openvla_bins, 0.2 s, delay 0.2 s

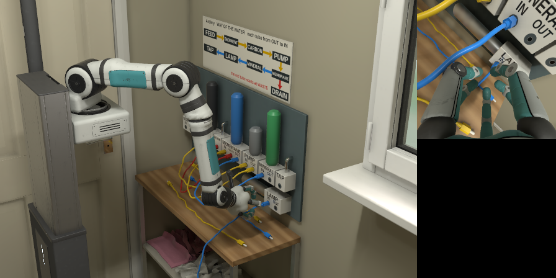R 154 237 2139, 54 19 82, 61 59 -54, 35, tips 0 -25 146, 24 -7 146, 14 21 146, -15 22 146, -24 -9 147. Base. Camera 1956, -1 -93 -38

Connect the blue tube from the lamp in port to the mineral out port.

117 128 121 107 94 99 61 128 128 128 128 128 128 128 128 128 128 128 128 128 128 128 128 128 128
